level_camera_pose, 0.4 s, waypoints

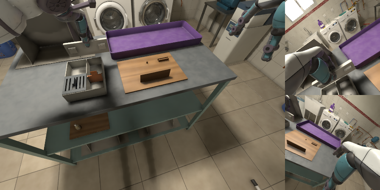R 337 209 360, 0 100 0, -19 0 98, 119, tips 21 -14 152, 30 130 154, 6 130 155. L -253 302 525, -2 100 7, 26 7 -96, 6, tips 21 -42 153, 29 -69 155, 6 -69 154. Base. Camera 449, 0 81 59, 100 0 0
R584552340500600500481500598119t500500500i500500500m500500500 L437575381498600507526507404006t500500500i500500500m500500500 B500500500

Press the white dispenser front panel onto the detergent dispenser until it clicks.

L425581385497600508525509404000t502477492i500515494m501508496
